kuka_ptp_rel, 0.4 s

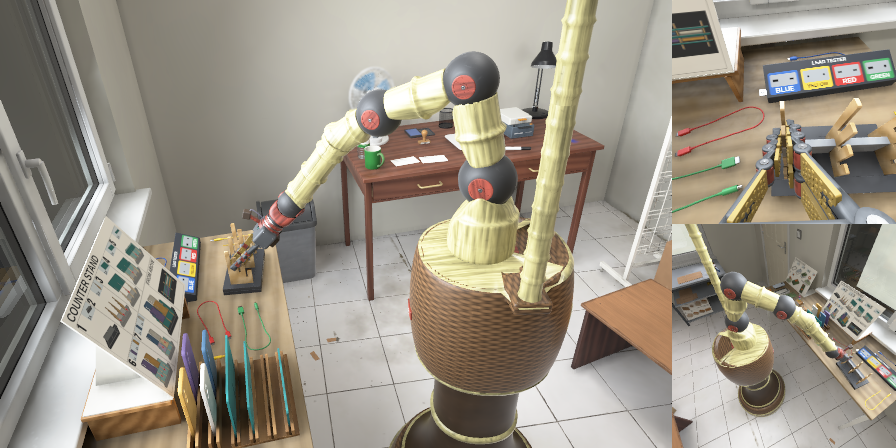R joints 27 14 89 39 -85 -22 -120, 719 -233 11, 70 7 -71, 10 -100 0, 4. Torso joints 301. Base. Camera 325 1002 871, 5 -86 -51, -100 -3 -6

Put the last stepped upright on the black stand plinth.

PTP_REL {A1 0.04, A2 0.00, A3 -0.03, A4 0.04, A5 -0.04, A6 -0.08, A7 0.05}
GRIP(15.0)
